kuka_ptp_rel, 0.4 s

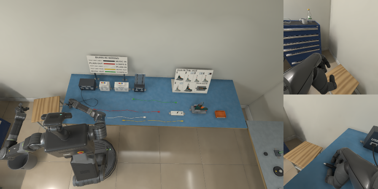R joints 41 -2 -64 60 21 -39 64, 511 162 -3, -6 50 -86, 99 12 0, 11, tips 17 29 106, 17 65 108, 6 43 74, -10 40 66, -22 39 60. L joints -12 61 9 110 22 -60 108, 457 520 170, 61 -19 -77, -30 -95 0, 14, tips 17 -27 107, 17 -68 108, 6 -43 74, -10 -40 66, -21 -39 60. Torso joints 367. Base. Camera -399 -407 1710, 47 -13 -87, -17 -98 5

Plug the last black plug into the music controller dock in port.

R: PTP_REL {A1 0.05, A2 -0.11, A3 -0.25, A4 -0.45, A5 0.03, A6 0.36, A7 0.12}
R: GRIP(4.6)
R: SET_thumb({thumb_x 0.3, thumb_y 5.1, thumb_z -0.2})
R: SET_index({index_x 0.3, index_y -5.2, index_z -0.2})
L: PTP_REL {A1 0.04, A2 -0.09, A3 -0.13, A4 -0.18, A5 -0.09, A6 0.17, A7 -0.02}
SET_torso({t1 1.0})
